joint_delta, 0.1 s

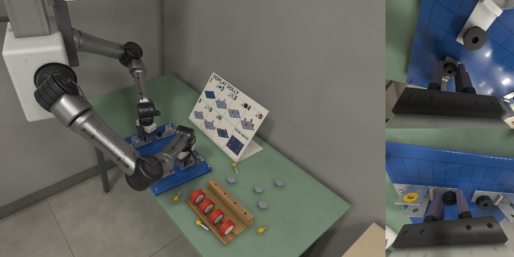R joints 41 38 -67 91 53 -81 111, 485 -225 47, -1 0 -100, -89 -45 1, 27. L joints 68 13 -115 98 62 -66 -56, 373 -2 47, 0 0 -100, 47 -88 0, 27. Torso joints 482. Base. Camera 114 -1117 1052, 32 70 -63, 93 -37 6

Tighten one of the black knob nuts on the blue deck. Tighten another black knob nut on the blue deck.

R499501501502497501507515 L501499498500500501491515 B500500500
